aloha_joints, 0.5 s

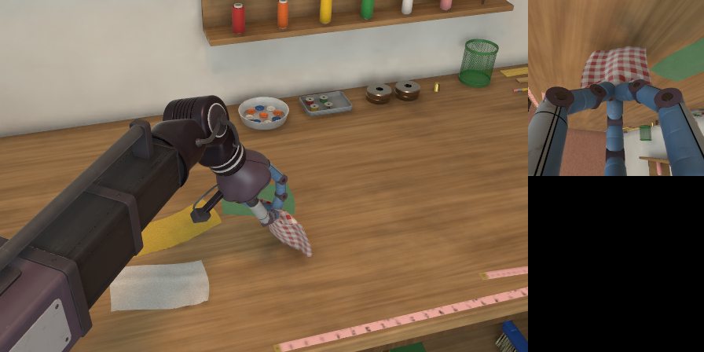R joints -7 92 89 -19 -66 -26, 775 15 913, 44 -24 -86, 75 63 21, 1, tips 0 -9 144, 6 3 142, -8 3 142. Torso joints 645. Camera 84 -362 1580, 69 39 -60, 49 -87 0
[-0.121, 0.092, 0.089, -0.330, -1.148, -0.450, 0.00, 0.000, -0.009, 0.144, 0.006, 0.003, 0.142, -0.008, 0.003, 0.142, 0.645]

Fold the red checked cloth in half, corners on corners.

[-0.124, 0.091, 0.087, -0.430, -1.048, -0.402, 0.18, 0.000, 0.015, 0.127, -0.021, -0.012, 0.119, 0.021, -0.012, 0.117, 0.645]
